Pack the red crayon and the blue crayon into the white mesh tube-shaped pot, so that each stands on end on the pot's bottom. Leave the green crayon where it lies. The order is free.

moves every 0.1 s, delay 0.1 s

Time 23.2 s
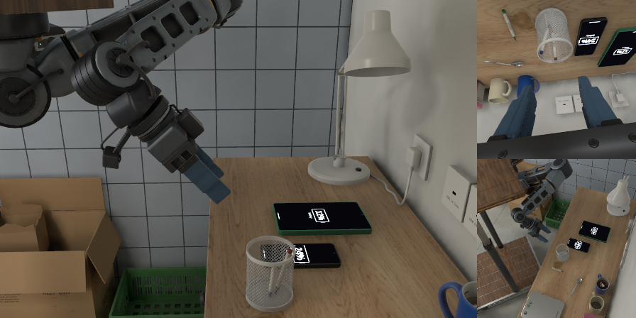C523 R494579409563577512482500598059e487511483

hold
hold
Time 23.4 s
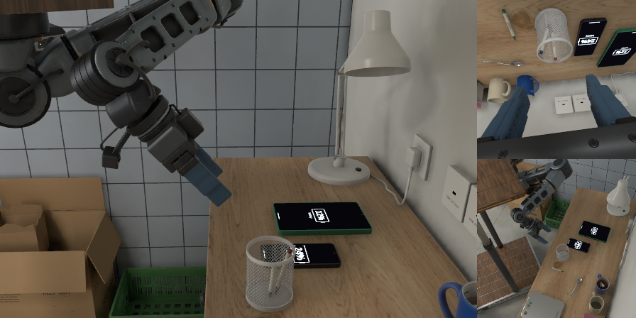C523 R494579409563577512481500598077e487511482

hold
hold
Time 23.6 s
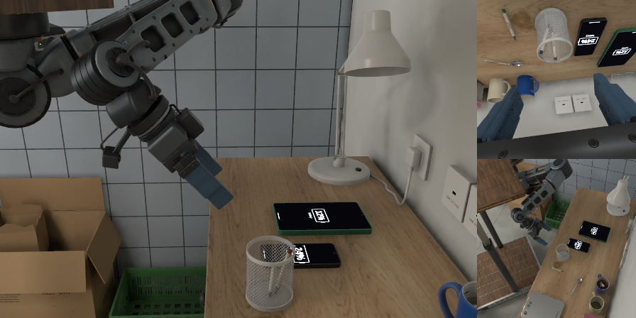C523 R494579409563577512481500598094e487511482

hold
hold
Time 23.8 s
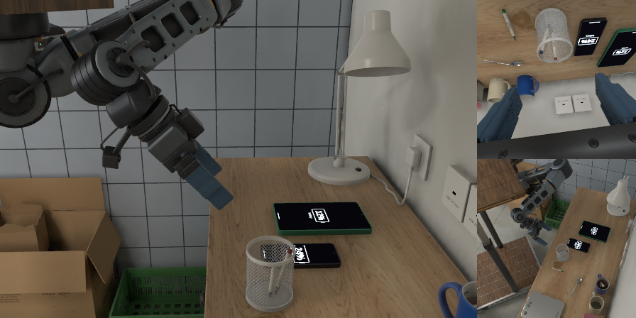C523 R494579409563577512481500598094e487511482

hold
hold
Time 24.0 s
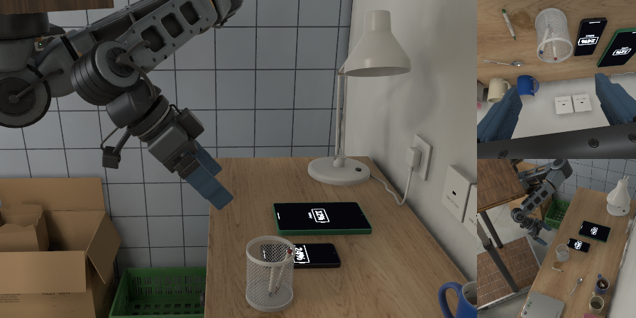C523 R494579409563577512481500598094e488511482

hold
hold
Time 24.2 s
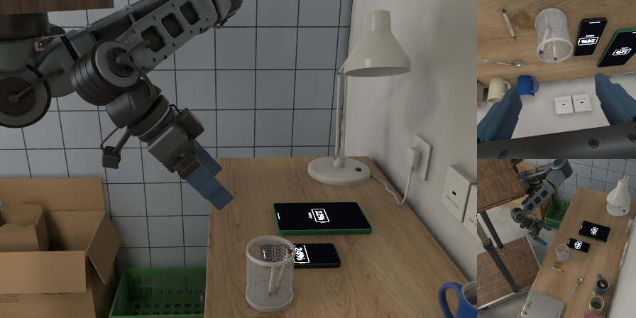C523 R494579409563577512481500598094e488511482

hold
hold
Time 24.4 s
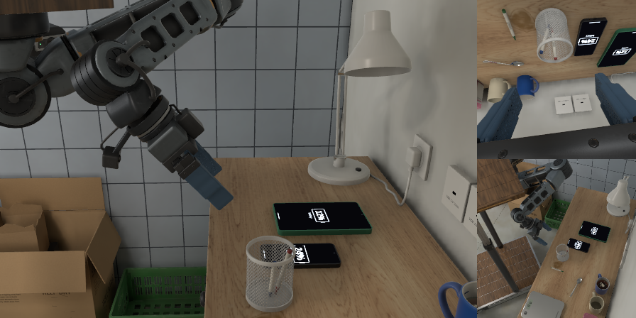C523 R494579409563577512481500598094e488511482

done
